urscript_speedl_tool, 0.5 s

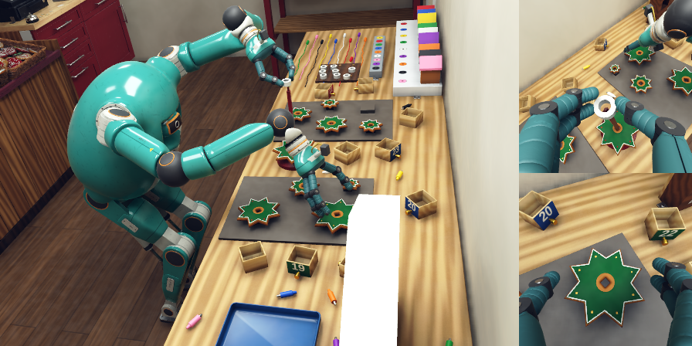R 84 782 1012, 50 75 -43, -60 -6 -80, 111, tips 0 -65 145, 12 64 147, -12 64 147. L -9 586 1337, 53 64 -55, -81 22 -54, 21, tips 0 20 146, 12 -16 146, -12 -20 147. Base. Camera 866, -8 56 83, 99 14 0

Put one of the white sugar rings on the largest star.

speedl(in_tool([-0.021, -0.001, 0.029, 0.01, 0.00, -0.01]), a=5) # right
rq_move(30) # right
set_thumb([0.000, 0.000, 0.000]) # right
set_index([0.000, 0.000, 0.000]) # right
set_middle([0.000, 0.000, 0.000]) # right
speedl(in_tool([-0.014, -0.001, 0.015, 0.00, 0.00, 0.00]), a=5) # left
rq_move(217) # left
set_thumb([0.000, 0.000, 0.000]) # left
set_index([0.000, 0.000, 0.000]) # left
set_middle([0.000, 0.000, 0.000]) # left
set_base([0.000, 0.000, 0.000])
